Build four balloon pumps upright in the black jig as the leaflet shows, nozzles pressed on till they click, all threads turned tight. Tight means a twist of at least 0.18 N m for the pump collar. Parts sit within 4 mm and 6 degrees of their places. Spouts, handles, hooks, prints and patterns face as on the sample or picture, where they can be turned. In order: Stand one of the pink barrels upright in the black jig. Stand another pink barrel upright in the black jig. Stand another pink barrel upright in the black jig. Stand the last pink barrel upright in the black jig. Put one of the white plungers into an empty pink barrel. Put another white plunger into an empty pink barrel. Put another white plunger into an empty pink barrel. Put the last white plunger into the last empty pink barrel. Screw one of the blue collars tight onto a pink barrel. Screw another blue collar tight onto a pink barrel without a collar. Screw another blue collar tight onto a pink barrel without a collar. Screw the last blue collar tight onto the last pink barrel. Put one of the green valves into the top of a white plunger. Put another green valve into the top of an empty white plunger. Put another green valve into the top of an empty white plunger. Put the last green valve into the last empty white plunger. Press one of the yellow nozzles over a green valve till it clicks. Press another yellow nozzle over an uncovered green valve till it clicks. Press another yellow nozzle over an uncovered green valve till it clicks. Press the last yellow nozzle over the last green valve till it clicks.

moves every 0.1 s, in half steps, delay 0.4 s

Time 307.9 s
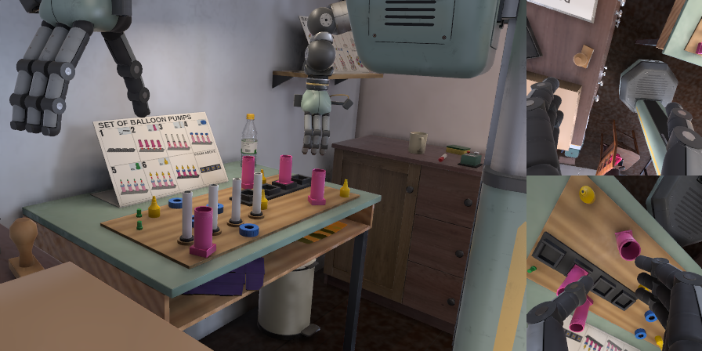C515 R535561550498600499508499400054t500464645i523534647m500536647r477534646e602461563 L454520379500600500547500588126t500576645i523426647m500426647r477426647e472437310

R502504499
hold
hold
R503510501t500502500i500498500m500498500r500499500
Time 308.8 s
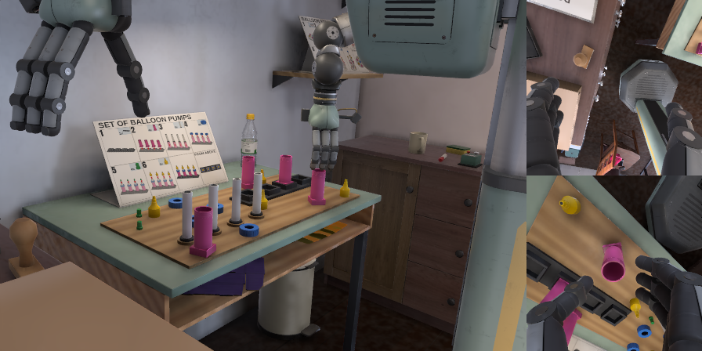C515 R539570545499600500510500400052t500465645i523533647m500534647r477534646e601463563 L454520379500600500547500588126t500576645i523426647m500426647r477426647e472437310

Rt500503500i500499500m500499500r500496500e496510500
R502504499500498500500t500503498i500500499m500496498r500501499
Rt500508496i500499498m500493497r500501498
R502504499500500500500t500512495i500496498m500490497r500498498
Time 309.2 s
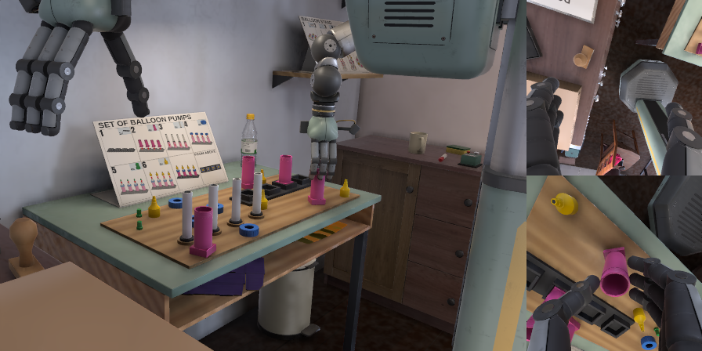C515 R538577545499600500510500400032t500475645i523521647m500525647r477522647e598464564 L454520379500600500547500588126t500576645i523426647m500426647r477426647e472437310

hold
Rt500511497i500497499m500489498r500497500
Rm500488498
hold
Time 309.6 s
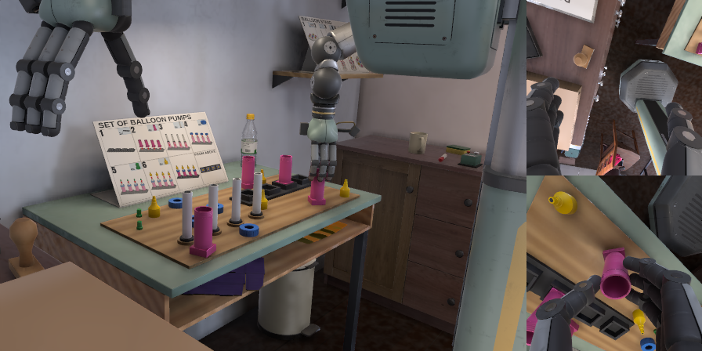C515 R538577545499600500511501401031t500477644i523519646m500525646r477520646e598465564 L454520379500600500547500588126t500576645i523426647m500426647r477426647e472437310

R502500499i500499500m500486497r500499500
R504488503
R506474508500496500500
R512458525499488498500
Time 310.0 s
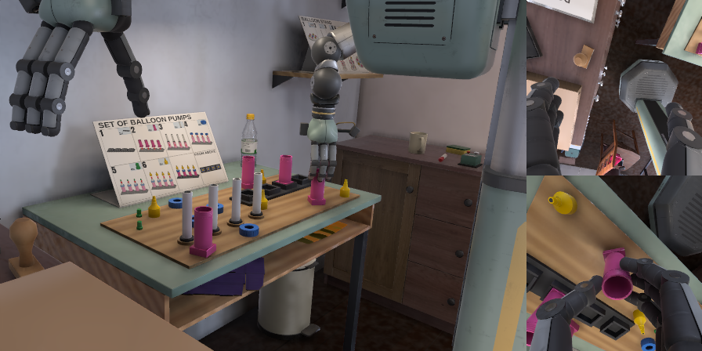C515 R538577545499600501510501401030t500479644i523515644m500526646r477517645e598465564 L454520379500600500547500588126t500576645i523426647m500426647r477426647e472437310

R517450547499480498500
R521454565500474500500
R519460575500468500500t500510497i500497500m500484496r500499500
R510468582499466498500
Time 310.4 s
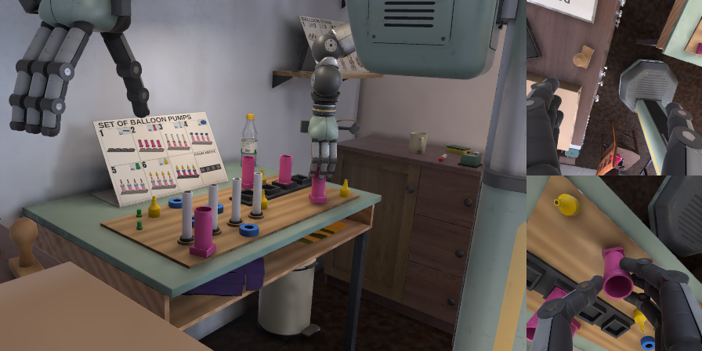C515 R539575546499600500511500401030t500479644i523515645m500527647r477516645e600464563 L454520379500600500547500588126t500576645i523426647m500426647r477426647e472437310

R497474584499464498500
R480482581499464498500
R466488579499462498500
R458500572499464498500
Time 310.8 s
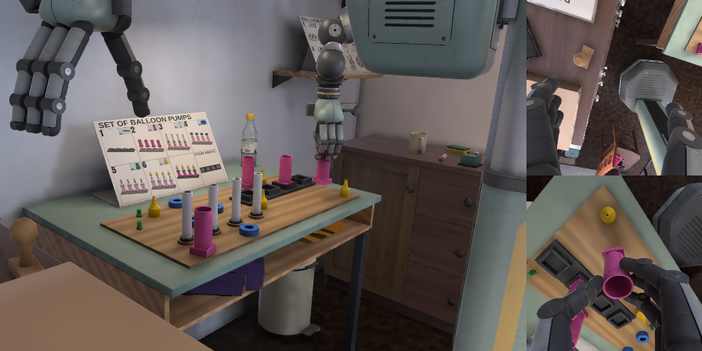C515 R543564562500600500533500406030t500479644i523515645m500527647r477516645e609462561 L454520379500600500547500588126t500576645i523426647m500426647r477426647e472437310

R457512562500468500500
R464526545500478500500
R478534527502486499500
R490532512
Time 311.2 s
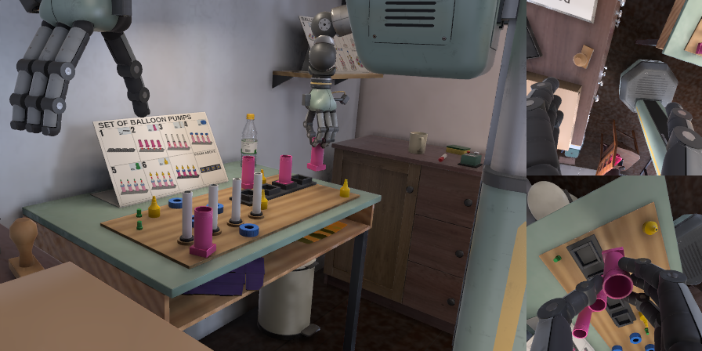C515 R537561580501600498558498419030t500479644i523514645m500527647r477515645e599461564 L454520379500600500547500588126t500576645i523426647m500426647r477426647e472437310

R497522504
R500508500501500502500
R502500499
hold
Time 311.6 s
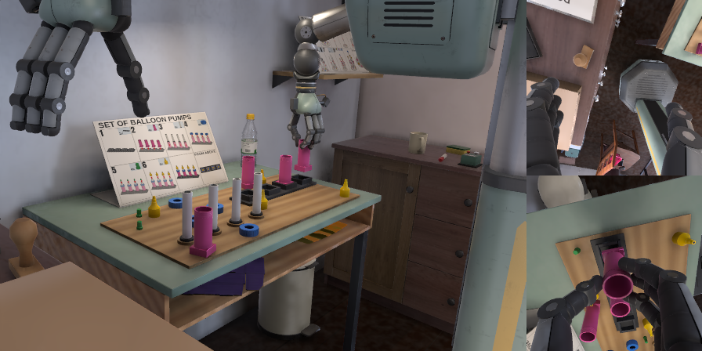C515 R531566588503600498569496428030t500479644i523514645m500527647r477515645e590462565 L454520379500600500547500588126t500576645i523426647m500426647r477426647e472437309

hold
R499502498498500501500
R499506498496500500500
R499510498
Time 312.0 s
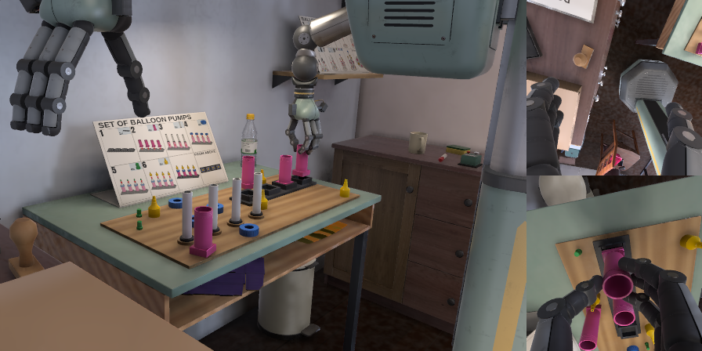C515 R530570589502600498570497429030t500479644i523514645m500527647r477515645e589463565 L454520379500600500547500588126t500576645i523426647m500426647r477426647e472437309

R500512500
R500514500
R501514497
R501512497
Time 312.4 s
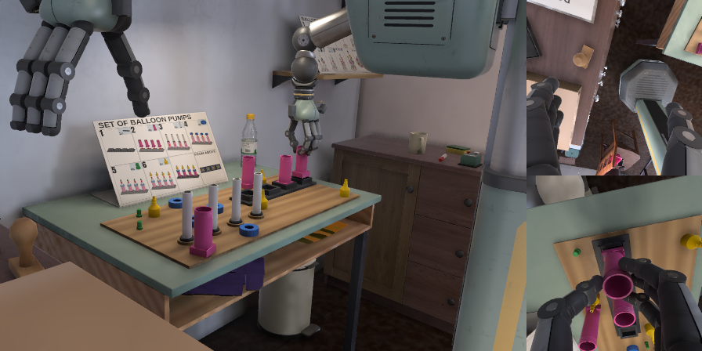C515 R530571589502600496570496429030t500479644i523514645m500527647r477515645e588464565 L454520379500600500547500588126t500576645i523426647m500426647r477426647e472437310

R502508499
R502504499e492498502
Ri500497499m500483496r500499500e492496502
hold
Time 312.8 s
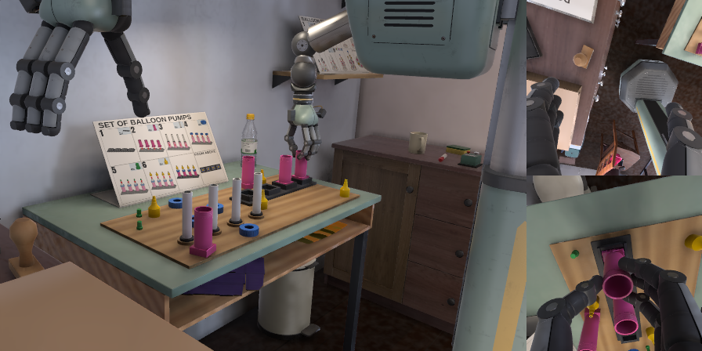C515 R530574589502600496570495429030t500479644i523514645m500527647r477515645e586465565 L454520379500600500547500588126t500576645i523426647m500426647r477426647e472437310

hold
Rt500508498i500498499m500487497
Rt500503500i500499500m500496499
Rt500499500i500501500m500501500r500501500
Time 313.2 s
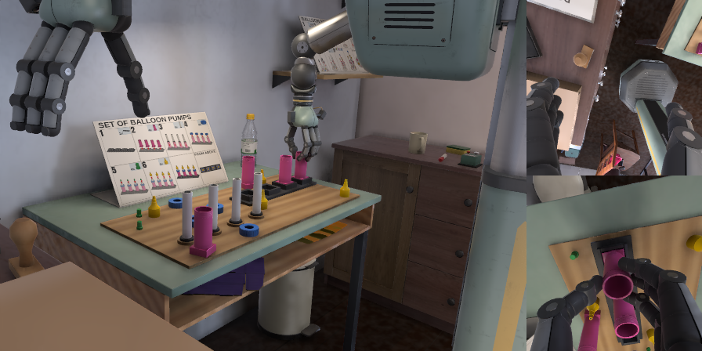C515 R530575589502600496570496428030t500479644i523514645m500526647r477515645e585465566 L454520379500600500547500588126t500576645i523426647m500426647r477426647e472437309

R502500499
Rt500499500i500501500m500501500r500502500
R501498497t500499500i500502500r500502500
R501484497t500497500i500504500m500503500r500504500
R498468496500502500500t500492500i500510501m500506500r500510501
R488446493500510500500t500488500i500515501m500509499r500514501
R476432487500518500500t500489500i500515501m500508499r500514501
R457436481502530499500m500504499r500510501
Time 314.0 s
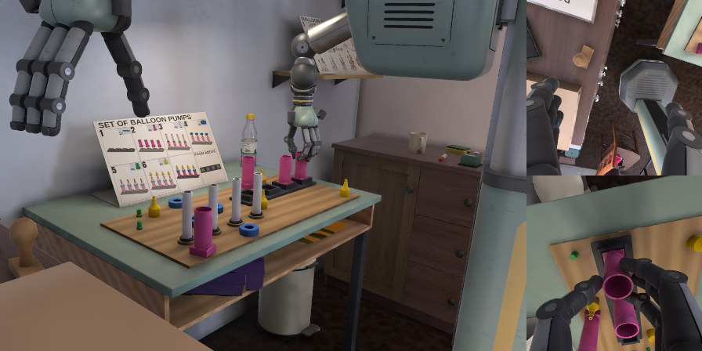C515 R530575589502600496570495429034t500477644i523515645m500529647r477516645e585464566 L454520379500600500547500588126t500576645i523426647m500426647r477426647e472437310

R444452477502542499500i500506500m500501500r500506501
R433468473502550499500m500498500
R429484470502552499500m500497500
R429496468503554501500r500501500e439498499
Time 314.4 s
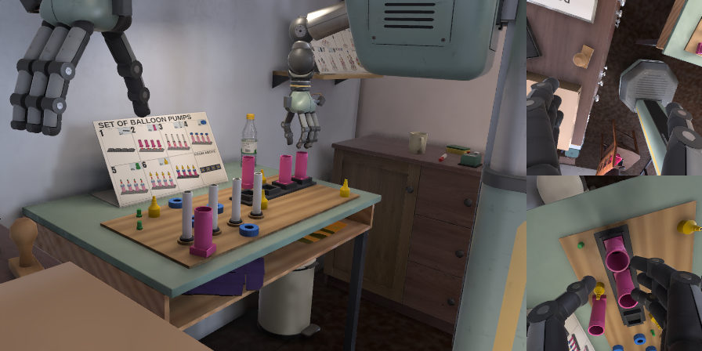C515 R526563587502600496562496422053t500467644i523530646m500537647r477530646e587462565 L454520379500600500547500588126t500576645i523426647m500426647r477426647e472437309

R429504470503554501500
R429512470503554501500
R434522470503550501500
R446530476503540501500
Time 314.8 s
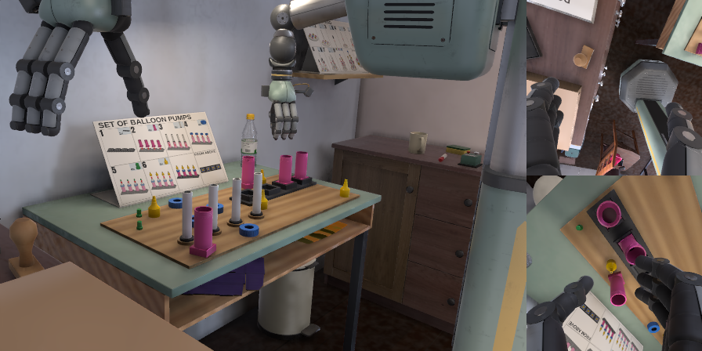C515 R509557580501600497524497403053t500464644i523534646m500535646r477534647e575460566 L454520379500600500547500588126t500576645i523426647m500426647r477426647e472437310

R461536484503530501500
R479532490503518501500
R493524495501508502500
R501514497
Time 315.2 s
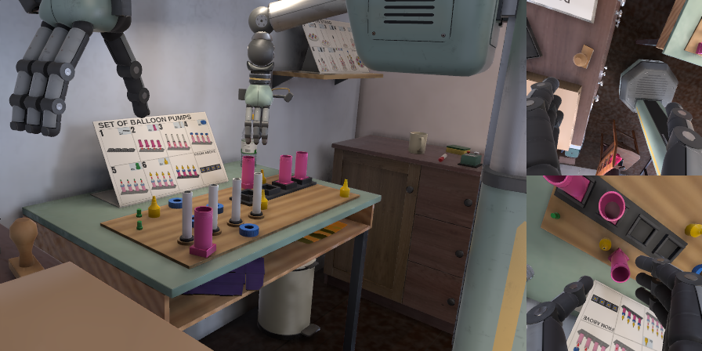C515 R494562574500600499487499401053t500464644i523534646m500535646r477534647e562463564 L454520379500600500547500588126t500576645i523426647m500426647r477426647e472436310

R502504499
hold
hold
R503508501t500501500i500499500m500498500r500498500
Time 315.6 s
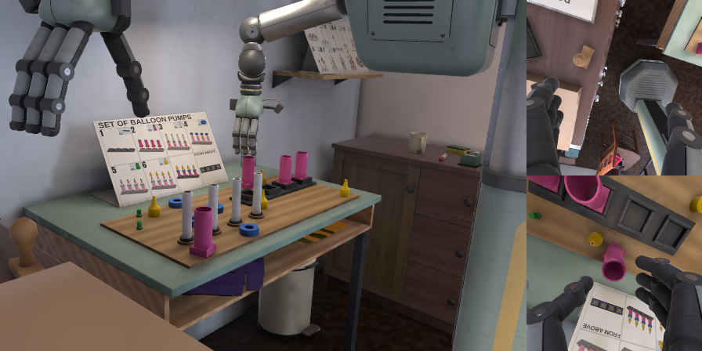C515 R491568573500600500478500402053t500464644i523534646m500535646r477534647e558466563 L454520379500600500547500588126t500576645i523426647m500426647r477426647e472436309

R504520504t500505500i500495500m500495500r500495500
R504532503t500508500i500492500m500492500r500491500
R503536501t500511500i500489500m500490500r500489500
R502530499t500511500i500489500m500488500r500488500
R502516499t500511500i500489500m500488500r500488500
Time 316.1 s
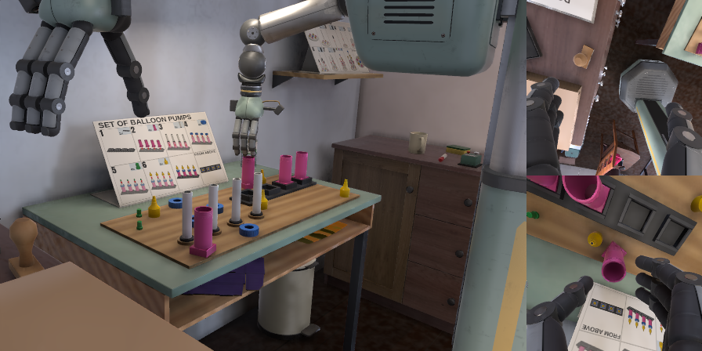C515 R491570573499600500479500402052t500465644i523534646m500534646r477534647e558468562 L454520379500600500547500588126t500576645i523426647m500426647r477426647e472436309

R504508498t500505500m500500501r500493500
Rt500504499i500501500m500498499r500500499
Rt500509497i500501499m500495498r500500499
Rt500512495i500499498m500492497r500499498
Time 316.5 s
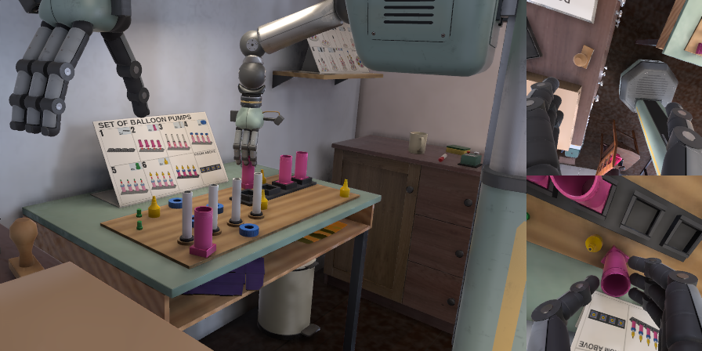C515 R491576574499600500479499402034t500474644i523524646m500525647r477523647e556471562 L454520379500600500547500588126t500576645i523426647m500426647r477426647e472436309

Rt500511496
Rt500512496i500496499m500489498r500496499
Rm500487498
hold
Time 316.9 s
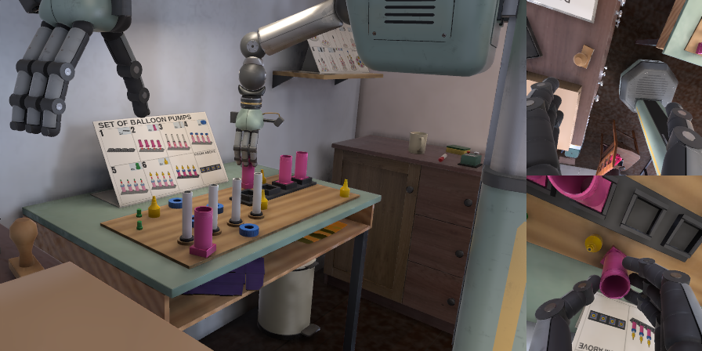C515 R491577574499600500479500402031t500476645i523519646m500525647r477518646e556471562 L454520379500600500547500588126t500576645i523426647m500426647r477426647e472436310

R504500498t500510498m500486497
R504488498
R506472495500498500500e503480505
R518452482500490500500
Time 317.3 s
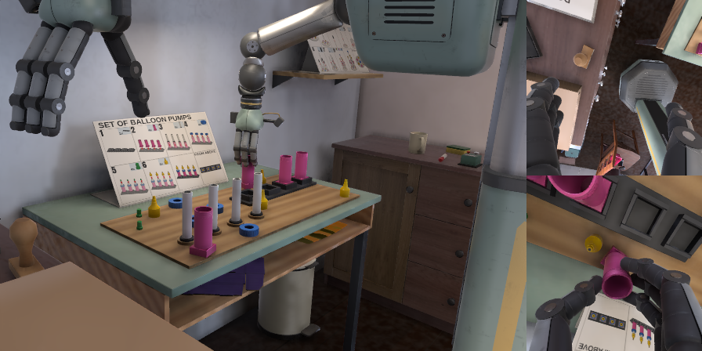C515 R491577574499600500479500402030t500479643i523516644m500526647r477515645e556471562 L454520379500600500547500588126t500576645i523426647m500426647r477426647e472436310

R532442466497482499500t500511497i500497500m500484496r500499500
R545452451495474498500
R555474444495470498500
R548498452496474500500t500511496m500483496r500499500
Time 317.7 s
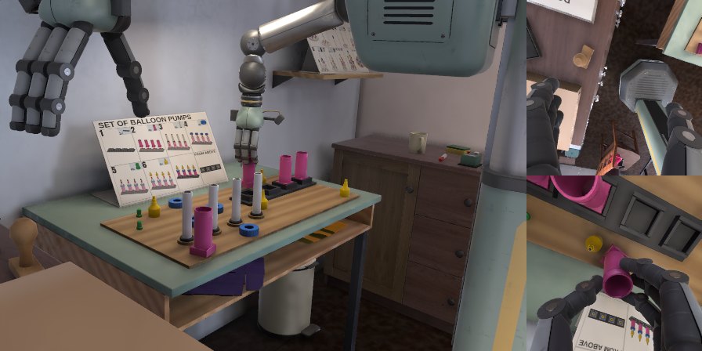C515 R492574573499600500479500402030t500479644i523515645m500527647r477514645e557469562 L454520379500600500547500588126t500576645i523426647m500426647r477426647e472437309

R534518465496482500500
R518524482497490499500
R505518493
R504510498
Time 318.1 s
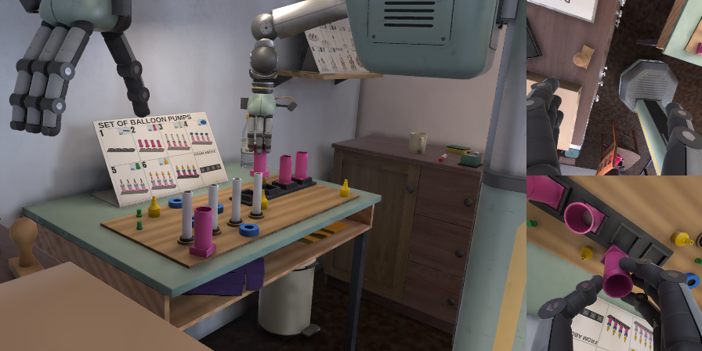C515 R501565564500600498497498400030t500479645i523514645m500527647r477513645e568464565 L454520379500600500547500588126t500576645i523426647m500426647r477426647e472437309

hold
hold
hold
R500502500498500501500
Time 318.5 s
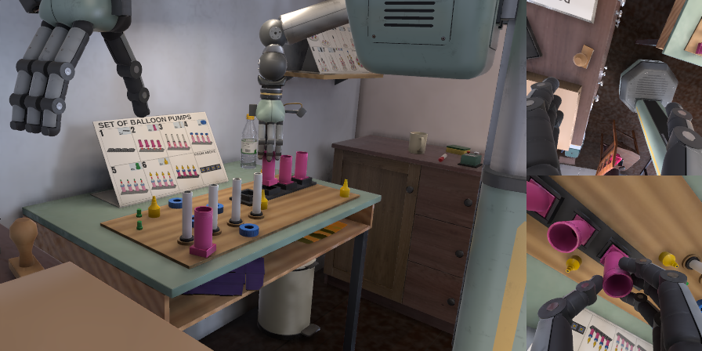C515 R505569559501600496507496400030t500479644i523514645m500527648r477512645e571466565 L454520379500600500547500588126t500576645i523426647m500426647r477426647e472437310

R500506500499500503500
R500510500
R502510499
R502512499
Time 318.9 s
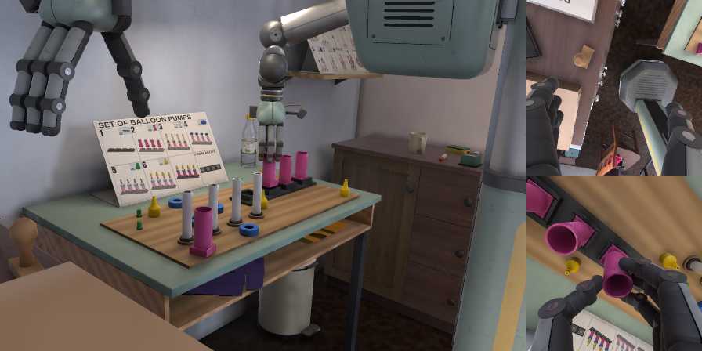C515 R506570559501600496506496400030t500479644i523514645m500527648r477512645e571466565 L454520379500600500547500588126t500576645i523426647m500426647r477426647e472437309

R502512499
R502512499
R502508499
R502504499
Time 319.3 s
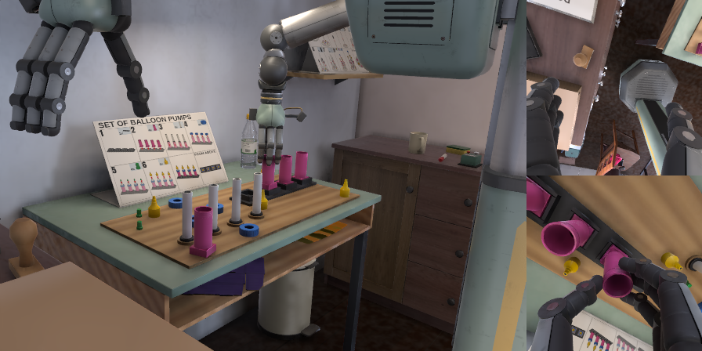C515 R505572560500600495506495400030t500479644i523514645m500527648r477512645e571467565 L454520379500600500547500588126t500576645i523426647m500426647r477426647e472437309

hold
hold
Rt500505499i500499500m500491498
Rt500499500i500499500m500499500
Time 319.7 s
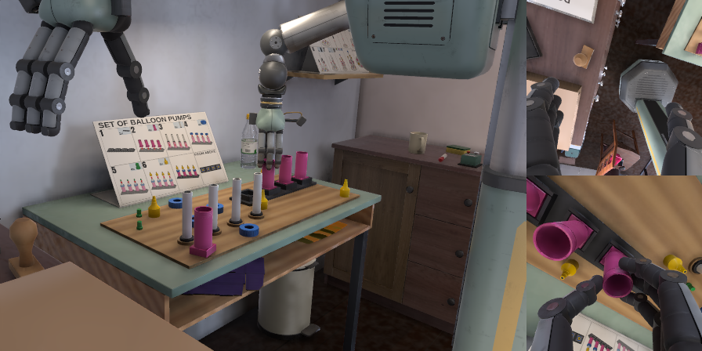C515 R505574560500600495506495400030t500479644i523514645m500527648r477512645e571468565 L454520379500600500547500588126t500576645i523426647m500426647r477426647e472437309

Ri500501500m500501500r500501500
hold
Rt500499500i500502500m500501500r500502500
R502496499i500502500m500501500r500502500
R501482497t500495500i500507500m500505500r500506500
R498464492498502501500t500490500i500513501m500507499r500514501
R493442472498506501500t500488500i500515501m500509499r500517502
R487432451500510500500i500513501r500515502e494472501
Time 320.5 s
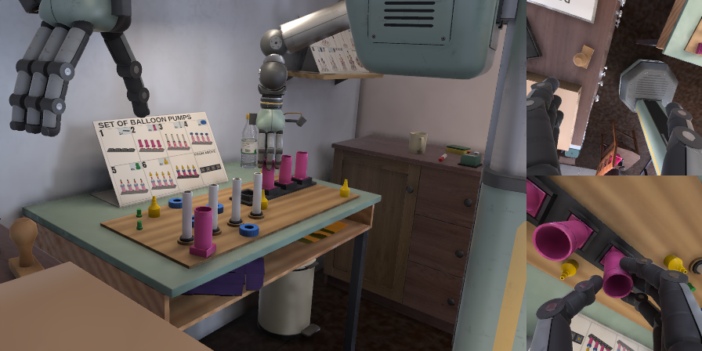C515 R505575560500600495507495400034t500477645i523516645m500529648r477513645e571468565 L454520379500600500547500588126t500576645i523426647m500426647r477426647e472437310

R479438430502514499500t500494500m500503500
R473454415502518499500m500499500r500505500
R469470406502518499500m500498500e447484493 Le499496503
R469480401499520498500m500497500e434480488
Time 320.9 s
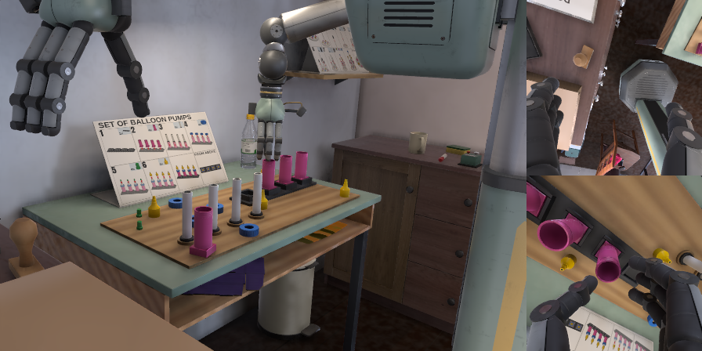C515 R504565555499600495503495400050t500468645i523528646m500536647r477527646e572466565 L454520379500600500547500588126t500576645i523426647m500426647r477426647e472437309

R470488399499520498500e427484483
R471494401500520500500e421480476
R471496401502520499500e417486472 Le498502501
R472498402502520499500e417500467
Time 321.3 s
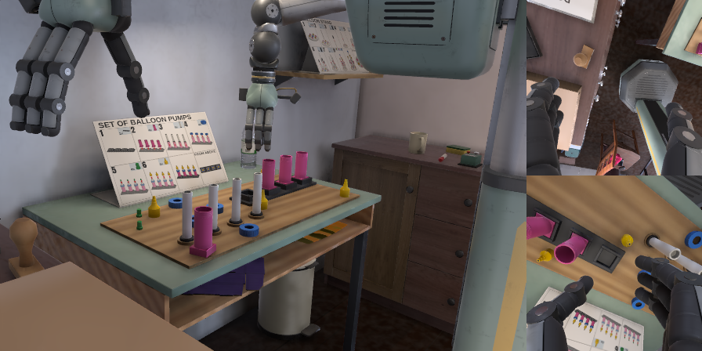C515 R497556534499600496488496401054t500464645i523534646m500536647r477534646e561460564 L454520379500600500547500588126t500576645i523426647m500426647r477426647e472437310

R472500402500522500500e418496460
R469498401500522500500e410484449
R472500402502520499500e413494445
R472504402500520500500e420506442
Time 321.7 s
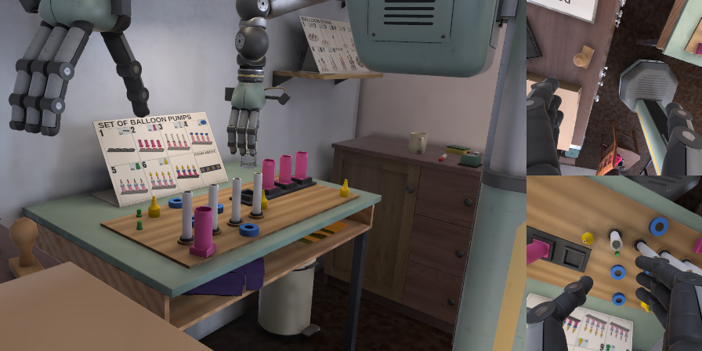C515 R491555514499600498475497403053t500464645i523534646m500535647r477534646e548457560 L454520379500600500547500588126t500576645i523426647m500426647r477426647e472436310

R472508402500520500500e423512435
R470508403501520502500e423494426
R473516404500520500500e428502417
R474522410502518499500e437518422
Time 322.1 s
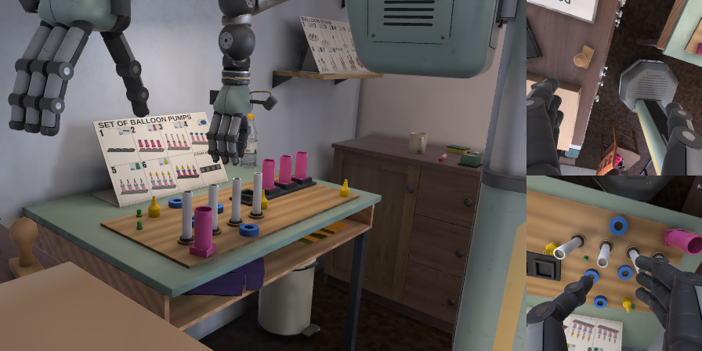C515 R484556490499600498458498409053t500464645i523534646m500535647r477534646e524456545 L454520378500600500547500588126t500576645i523426647m500426647r477426647e472437309

R478532424501516502500e451530433
R481536440501512502500
R491536464500508500500
R498528483
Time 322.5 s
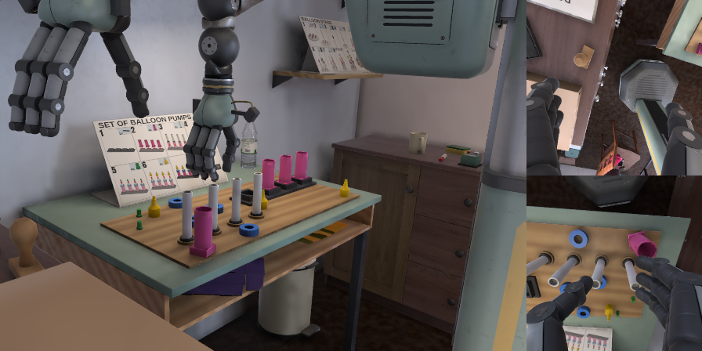C515 R478559471500600499446499416053t500464645i523534646m500535647r477534646e511456532 L454520378500600500547500588126t500576645i523426647m500426647r477426647e472437310

R500514496
R501504502
hold
hold
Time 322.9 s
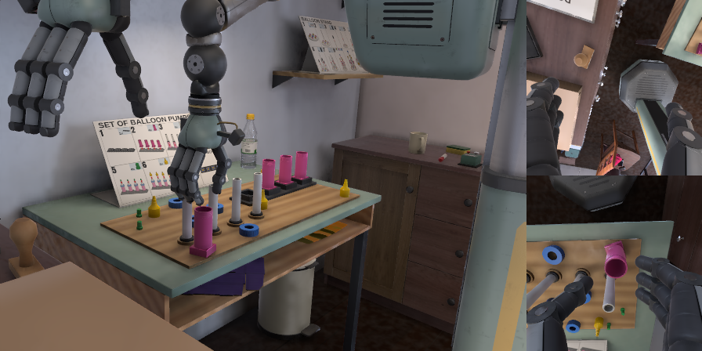C515 R474567459500600500440500420053t500464645i523534646m500535647r477534646e503463519 L454520378500600500547500588126t500576645i523426647m500426647r477426647e472437310

hold
hold
hold
R505498502
hold
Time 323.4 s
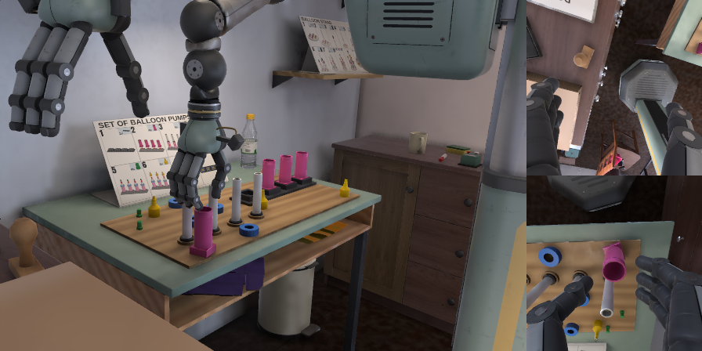C515 R474568459500600500440500420053t500464645i523534646m500535647r477534646e503465519 L454520378500600500547500588126t500576645i523426647m500426647r477426647e472437310

R503498501
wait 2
R503510501t500503500i500497500m500496500r500497500
R504522503t500507500i500493500m500493500r500493500
R505534502t500510500i500490500m500490500r500490500
R503538501t500512500i500488500m500488499r500488500
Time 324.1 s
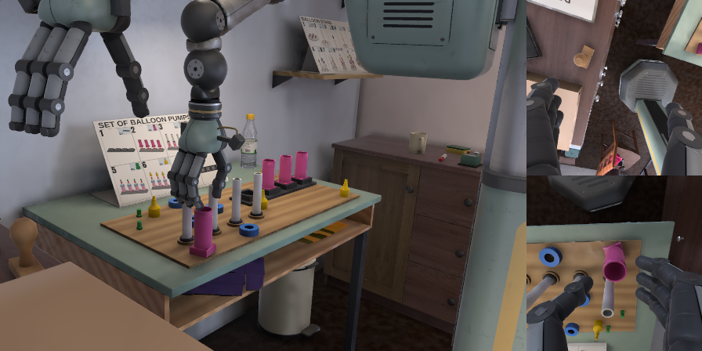C515 R474568459500600500440500420053t500464645i523534646m500535647r477534646e503464519 L454520378500600500547500588126t500576645i523426647m500426647r477426647e472437310

R501530502499500503500t500512500i500488500m500488499r500488500
R503518501t500512500i500489500m500488500r500488500
Rt500501499i500501499m500498499r500501499
R504508503t500506497i500501499m500495498r500502499
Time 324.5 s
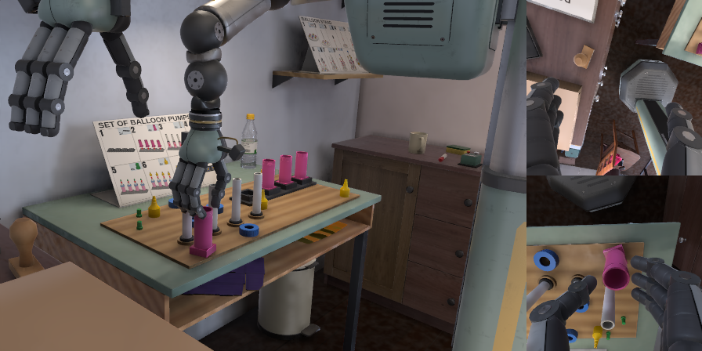C515 R475575459500600500440500420036t500472645i523525647m500526647r477525647e503469518 L454520378500600500547500588126t500576645i523426647m500426647r477426647e472437310

Rt500511495i500500498m500492497r500500498
Ri500497499m500491498
R503504501t500512497i500496499m500489498r500496499
Rt500511497
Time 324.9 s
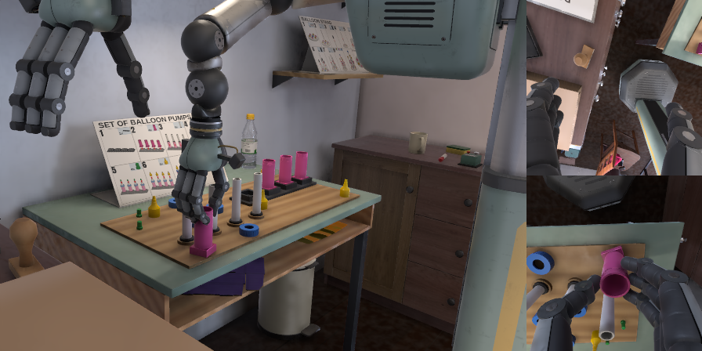C515 R475576459499600499440499420031t500476645i523518646m500525647r477518646e503470518 L454520378500600500547500588126t500576645i523426647m500426647r477426647e472437310

hold
Rt500510497
R503502501
R504488503
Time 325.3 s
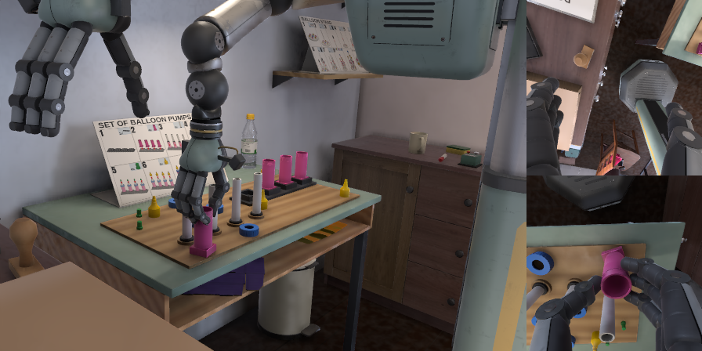C515 R475577459499600499440499420030t500478644i523516645m500525646r477517645e503471518 L454520378500600500547500588126t500576645i523426647m500426647r477426647e472437310

R504470504
R512444510500496500500t500510497i500498499m500485496r500499500e505460515
R522424518500490500500e511444526
R533420531499484498500e522440540
R544428543499478498500
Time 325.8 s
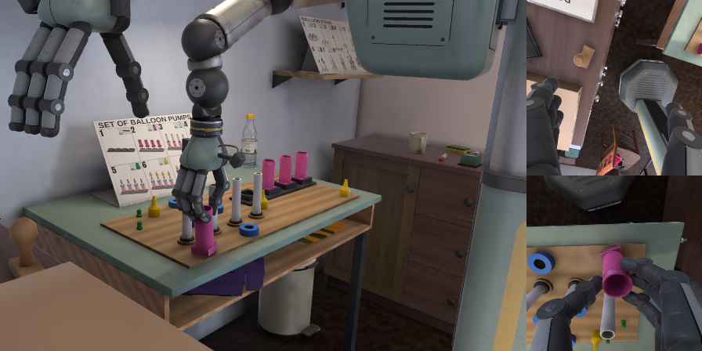C515 R475575459499600499440499420030t500479644i523516645m500526647r477516644e503470519 L454520378500600500547500588126t500576645i523426647m500426647r477426647e472437310

R551434553500474500500
R556444559499472498500
R556454564499468498500
R554462569499466498500
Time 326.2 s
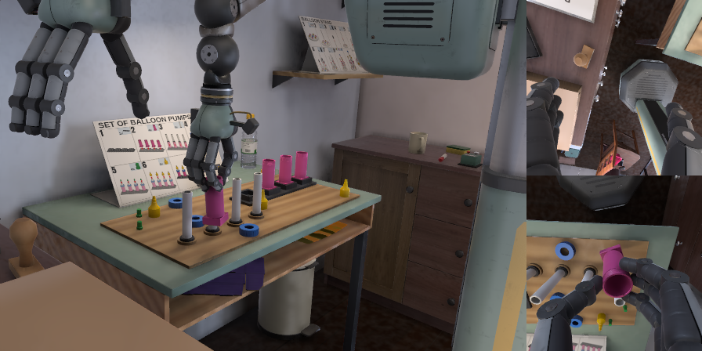C515 R480560465499600499447499415030t500479644i523515644m500526647r477515644e506459525 L454520378500600500547500588126t500576645i523426647m500426647r477426647e472437310

R551468575499464498500e571452554
R545474578500464500500e574446546
R536476582500462500500e579466546
R530482588499462498500e584486548
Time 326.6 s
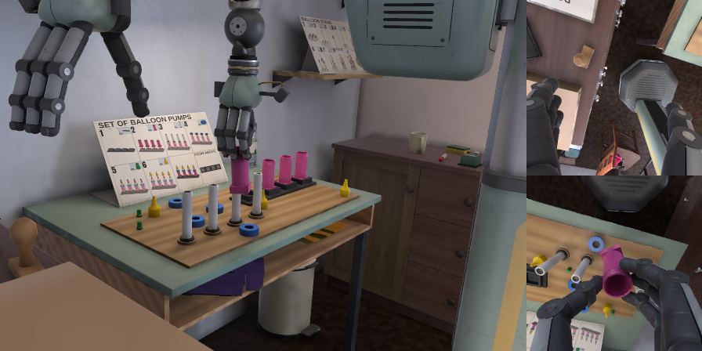C515 R493547480499600498472498404030t500479644i523515644m500526647r477515644e522448543 L454520378500600500547500588126t500576645i523426647m500426647r477426647e472437309

R520486590499462498500e580492541
R510492593500460500500e575498534
R499498592500462500500e559502524
R490504592500462500500i500498500m500483495e544506516
